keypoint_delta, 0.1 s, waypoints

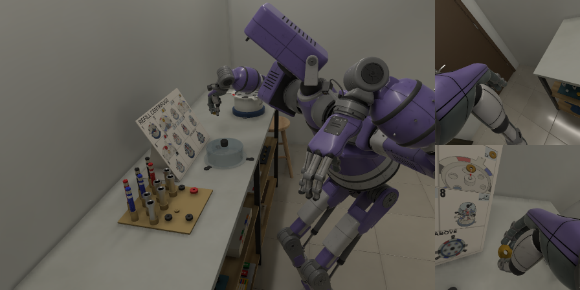R -54 580 1500, 0 100 -1, -46 1 89, 23, tips 14 27 124, 24 66 125, 6 65 125, -10 43 56. L 191 391 585, 0 100 0, 75 0 66, 96, tips 15 12 123, 21 -106 124, 4 -106 125, -13 -107 122. Base. Camera 731, -3 45 89, 100 7 0

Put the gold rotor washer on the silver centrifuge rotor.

R530490569494500515506500489t500509498i499498499m500495498r500499501 L501500500499500499498499500 B500500500
